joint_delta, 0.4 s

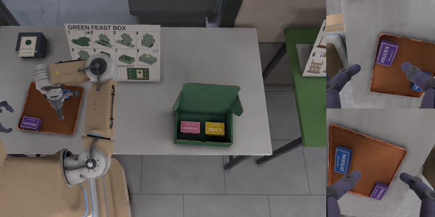R joints 106 21 -102 112 -69 9 4, 348 -115 151, 1 15 -99, -100 3 0, 67, tips 0 -42 146, 0 41 147. L joints 107 17 -106 112 -66 10 0, 340 106 141, -1 -14 -99, 100 -8 0, 70, tips 0 44 146, 0 -43 147. Torso joints 491. Base. Camera -149 -454 1297, 33 -7 -94, -20 -98 1

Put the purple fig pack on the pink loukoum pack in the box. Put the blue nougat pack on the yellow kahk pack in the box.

R419451469270563480427495t500503500i500499500 L423414440357555483273503t500501500i500498500 B500500500
